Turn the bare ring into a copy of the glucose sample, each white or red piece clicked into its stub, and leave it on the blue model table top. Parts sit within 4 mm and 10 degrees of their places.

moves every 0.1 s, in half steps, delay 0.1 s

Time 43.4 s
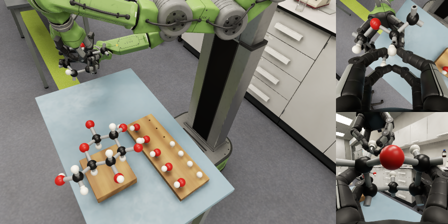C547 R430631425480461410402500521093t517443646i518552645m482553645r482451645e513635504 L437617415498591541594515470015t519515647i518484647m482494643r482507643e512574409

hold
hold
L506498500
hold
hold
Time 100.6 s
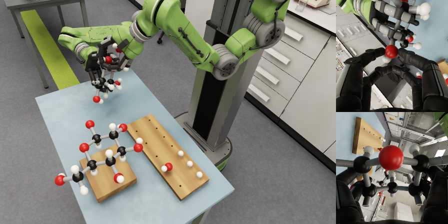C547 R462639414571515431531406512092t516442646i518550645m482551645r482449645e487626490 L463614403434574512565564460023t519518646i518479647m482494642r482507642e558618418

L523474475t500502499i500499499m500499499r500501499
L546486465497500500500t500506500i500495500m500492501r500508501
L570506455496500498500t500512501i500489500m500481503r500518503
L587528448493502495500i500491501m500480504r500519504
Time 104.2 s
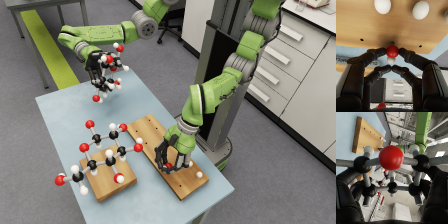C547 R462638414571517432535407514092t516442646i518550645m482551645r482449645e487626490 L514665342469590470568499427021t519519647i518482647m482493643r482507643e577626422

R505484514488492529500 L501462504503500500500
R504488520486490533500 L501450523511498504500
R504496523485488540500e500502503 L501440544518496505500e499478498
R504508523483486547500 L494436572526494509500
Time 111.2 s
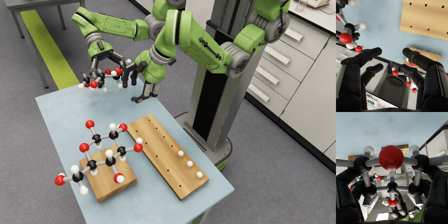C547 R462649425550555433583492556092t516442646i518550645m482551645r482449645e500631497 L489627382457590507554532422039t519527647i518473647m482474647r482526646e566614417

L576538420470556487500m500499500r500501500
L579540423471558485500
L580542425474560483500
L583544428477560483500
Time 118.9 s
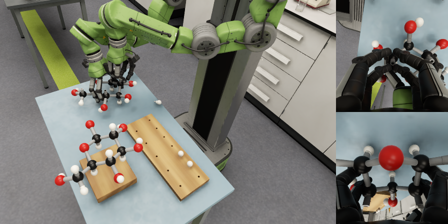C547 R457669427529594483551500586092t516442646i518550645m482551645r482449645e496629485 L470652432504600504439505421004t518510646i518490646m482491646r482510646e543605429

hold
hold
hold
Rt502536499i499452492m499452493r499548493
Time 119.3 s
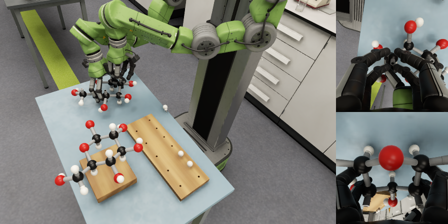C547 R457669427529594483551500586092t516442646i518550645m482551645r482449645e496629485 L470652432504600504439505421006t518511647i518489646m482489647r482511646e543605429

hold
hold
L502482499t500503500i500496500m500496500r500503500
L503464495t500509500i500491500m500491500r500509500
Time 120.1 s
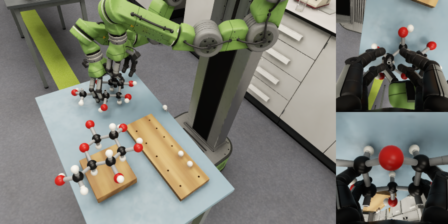C547 R456669427529594483551500586092t516442646i518550645m482551645r482449645e496629485 L472645426504600504438505422028t518522647i518479646m482479647r482521646e544601427

L597536468498530501500
L607540489497536503500r500501500
L606544506497542503500e613518510
L601546515497546503500
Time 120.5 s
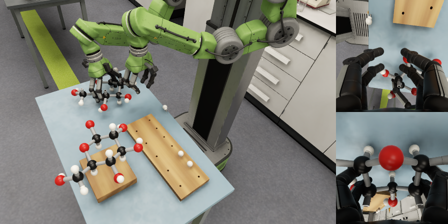C547 R456669427529594483551500586092t516442646i518550645m482551645r482449645e496629486 L491651418502600502423503436031t518524647i518477646m482476647r482524646e564607427

L584548517498542501500
L567548516498534501500
Ri499452492m499451492r499548492 L542544511500522500500
Ri499452492m499451492r499548492 L521538506500512500500
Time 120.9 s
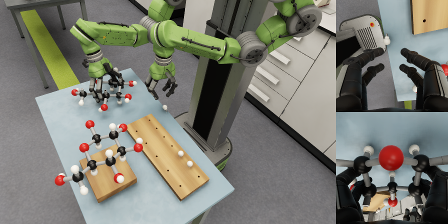C547 R457669427529594483551500586092t516442646i518550645m482551645r482449645e496629485 L509662422500600500407500463031t518524647i518476646m482476647r482524646e585610429

Ri499452492m499451492r499548493 L508522501
Ri499452492m499451492r499547493 L503506500
Ri499452492m499451492r499547493
Ri499452492m499451492r499547493
Ri499452492m499451492r499547493 L501502502
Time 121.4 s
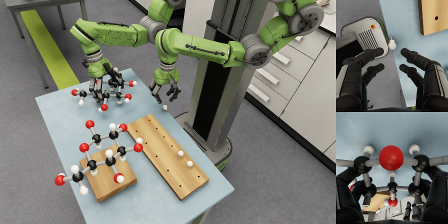C547 R457669427529594483551500586092t516442646i518550645m482551645r482449645e496629485 L512667422500600500405500468031t518524647i518476646m482476647r482524646e588612429

Ri499452492m499451492r499547493 L500516500500494500500
Ri499452492m499451492r499547493 L497530500500490500500
Ri499452492m499451492r499547493 L498536501500490500500
Ri499452492m499451492r499547493 L501532502500494500500
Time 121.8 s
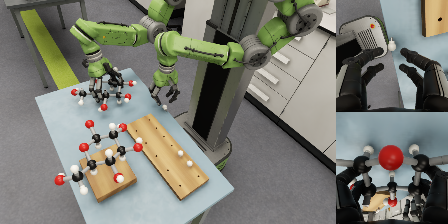C547 R457669427529594483551500586092t516442646i518550645m482551645r482449645e496629485 L512670422500600500406500465031t518524647i518476646m482476647r482524646e588613429

Ri499452492m499451492r499547493 L502522499
Ri499452492m499451492r499547493 L500512500
Ri499452492m499451492r499547493 L501506502
Ri499452492m499451492r499547493
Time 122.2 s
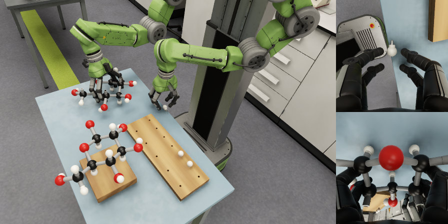C547 R457669427529594483551500586092t516442646i518550645m482551645r482449645e496629485 L512676422500600500407500462031t518524647i518476646m482476647r482524646e588615429

Ri499452492m499451492r499547493
Ri499452492m499451492r499547493
Ri499452492m499451492r499547493 L500498500t500497500i500502500m500503500r500498500
Ri499452492m499451492r499547493 L500496500t500491500i500508500m500509500r500492500
Ri499452492m499451492r499547493 Lt500488500i500512500m500512500r500489500
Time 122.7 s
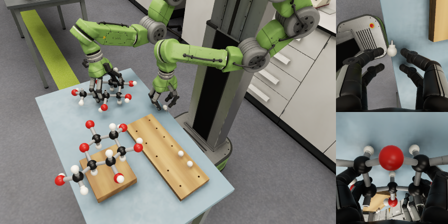C547 R457669427529594483551500586092t516442646i518550645m482551645r482449645e496629485 L512676422500600500407500462029t518522647i518477646m482478647r482523646e588616429

Ri499452492m499451492r499547493 Lt500495500m500506500r500489500
Ri499452492m499451492r499547493 L503502500i500501500m500506500r500495500
Ri499452492m499451492r499547493 Lt500497499i500503499m500502499r500499500
Ri499452492m499451492r499547493 Lt500492497i500508497m500507497r500496498
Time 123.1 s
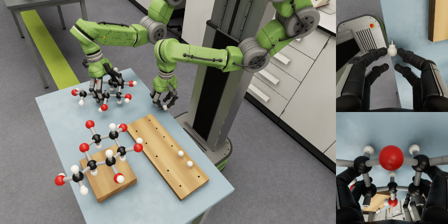C547 R457669427529594483551500586092t516442646i518550645m482551645r482449645e496629485 L512676422500600500407500462017t518516647i518483647m482487647r482513647e588615429

Ri499452492m499451492r499547493 Lt500489496i500513495m500511495r500491496
Ri499452492m499451492r499547493 Lt500489496i500516494m500511495r500489495
Ri499452492m499451492r499547493
Ri499452492m499451492r499547493 Lm500505498
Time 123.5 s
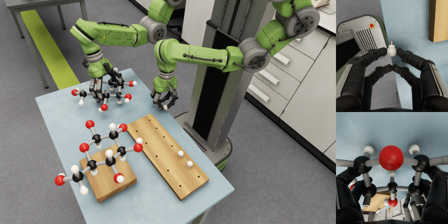C547 R457669427529594483551500586092t516442646i518550645m482551645r482449645e496629485 L512676422500600500407500462015t518514647i518484647m482495643r482507644e588616429

Ri499452492m499451492r499547493 L501498502r500495498
Ri499452492m499451492r499547493 L501496502
Ri499452492m499451492r499547493 L500490500
Ri499452492m499451492r499547493 L500474500
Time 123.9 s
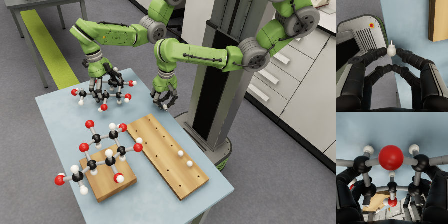C547 R457669427529594483551500586092t516442646i518550645m482551645r482449645e496629485 L512676422500600500407500462015t518514647i518484647m482495643r482507644e588615429

Ri499452492m499451492r499547493 L502458499498496501500
Ri499452492m499451492r499547493 L502450490496480511500
Ri499452492m499451492r499547493 L501450480493462522500
Ri499452492m499451492r499547493 L499454472491446532500
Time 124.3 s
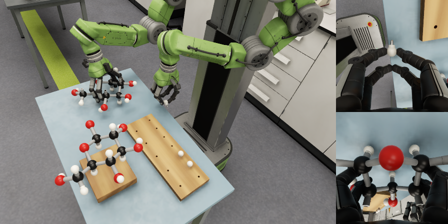C547 R457669427529594483551500586092t516442646i518550645m482551645r482449645e496629485 L511666420494600498412494453015t518514647i518484647m482495643r482507644e590614429

Ri499452492m499452492r499547493e503500503 L495456467488436537500e552520502
Ri499452492m499452492r499547493 L494460466486432542500
Ri499452492m499452492r499547493 L492466467486430542500
Ri499452492m499451492r499547493 L492470467487430540500
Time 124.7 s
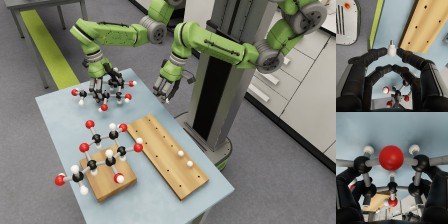C547 R457669427529594483551500586092t516442646i518550645m482551645r482449645e496629486 L510657412471593479450467420015t518514647i518484647m482495643r482507644e601617430

Ri499452492m499451492r499547493 L492472467486430542500
Ri499452492m499452492r499547493 L492476467486430542500
Ri499452492m499452492r499547493 L492478464486430542500
Ri499452492m499452492r499547493 L492480464486430542500
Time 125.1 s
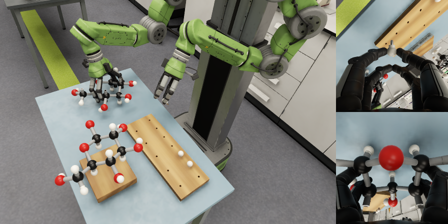C547 R457669427529594483551500586092t516442646i518550645m482551645r482449645e496629486 L508651404462579451509451413015t518514647i518484647m482495643r482507644e606619427

Ri499452492m499451492r498547493 L492484464486430542500
Ri498452492m498451492r498547493 L491488463486428542500
Ri498452492m498451492r498547493 L491496463486430542500
Ri498452492m498452492r498547493 L494510466486430542500
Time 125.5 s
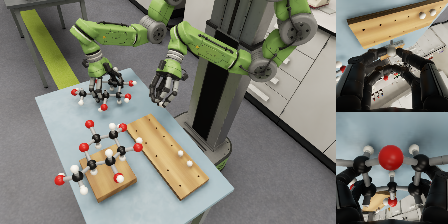C547 R457669427529594483551500586092t516442646i518550645m482551645r482449645e496629485 L506647394473561425566455439015t518514647i518484647m482495643r482507644e598623425

Ri498452492m498452492r498547493 L495524470486430542500
Ri498452492m498452492r498547493 L496534477486430542500e427510516
Ri498452492m498451492r498547493 L498542483487432540500e424502516
Ri498452492m498451492r498547493 L502544490489440536500
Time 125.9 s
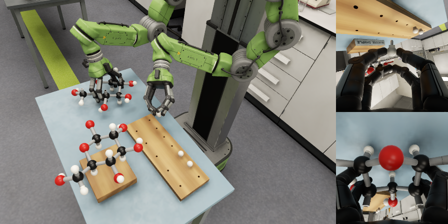C547 R457669427529594483551500586092t516442646i518550645m482551645r482449645e496628486 L506654387504546411598481494015t518514647i518484647m482495643r482507644e579627429

Ri498452492m498452492r498547493 L503544495491450532500
Ri498452492m498452492r498547493 L502540499494464524500
Ri498452492m498452492r498547493 L503534500498476515500
Ri498452492m498451492r498547493 L504518502499488508500
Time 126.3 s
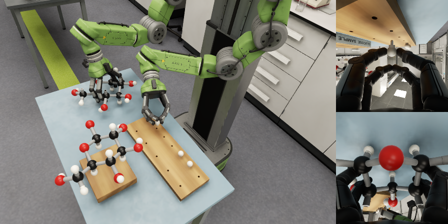C547 R457669427529594483551500586092t516442646i518550645m482551645r482449645e496628486 L506662387521543412597499523015t518514647i518484647m482495643r482507644e570627431

Ri498452492m498451492r498547493 L501506502
Ri498452492m498452492r498547493 L501500502
Ri498452492m498452492r498547493
Ri498452492m498452492r498547493 L501500502502500499500
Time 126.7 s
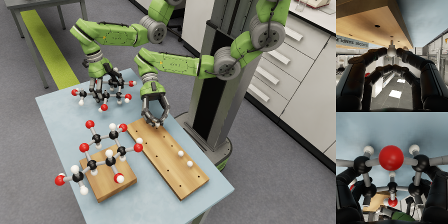C547 R457669427529594483551500586092t516442646i518550645m482551645r482449645e496628486 L506664387523543413597501526015t518514647i518484647m482495643r482507644e568627431

Ri498452492m498452492r498547493 L500502500500500497500
Ri498452492m498452492r498547493 L500506500500498497500
Ri498452492m498452492r498547493 L500508500
Ri498452492m498452492r498547493 L501506502
